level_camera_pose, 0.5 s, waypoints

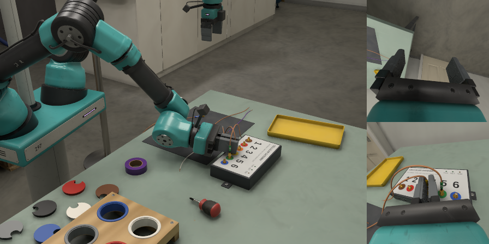R 127 620 1025, 96 11 -27, -27 0 -96, 7. L 101 483 1624, 0 100 0, 43 0 90, 94. Camera 684, -1 47 88, 100 2 0
R532655506596511473473500404007 L525621656500600500543500590094

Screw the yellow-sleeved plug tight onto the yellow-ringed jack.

R532655507556512418417500444000
